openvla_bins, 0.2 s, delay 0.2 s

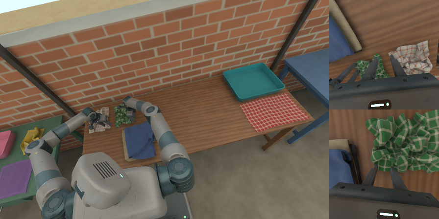R -289 82 1418, -2 57 82, 0 -82 57, 46. L -484 129 1305, 15 39 91, -99 11 12, 46. Base. Camera 1198, -11 -55 -83

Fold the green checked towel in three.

128 128 128 128 128 128 81 128 128 128 128 128 128 91 128 128 128
